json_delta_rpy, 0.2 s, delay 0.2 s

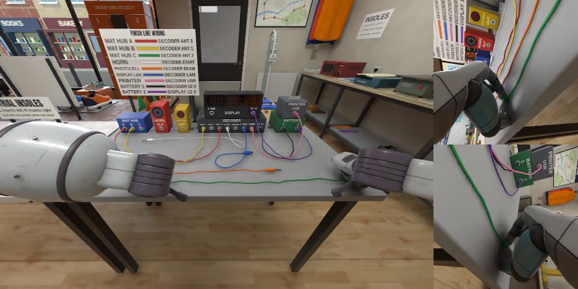R 639 -497 6, 6 -66 -75, 100 -1 9, 0, tips 24 44 132, 27 72 135, 9 53 85. L 615 277 5, 2 67 -74, -99 -7 -9, 0, tips 24 -45 132, 28 -74 135, 9 -54 85. Base. Head 0 33. Camera 266 0 399, 84 0 -55, 0 -100 0

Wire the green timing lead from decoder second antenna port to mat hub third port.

{"right": {"position": {"x": 2.1, "y": 4.3, "z": 20.7}, "index": {"index_x": -0.8, "index_y": 0.4, "index_z": 1.1}, "middle": {"middle_x": 0.0, "middle_y": 0.5, "middle_z": -1.4}}, "left": {"position": {"x": 2.3, "y": 0.8, "z": 20.4}, "middle": {"middle_x": 0.0, "middle_y": -1.0, "middle_z": -2.7}}}
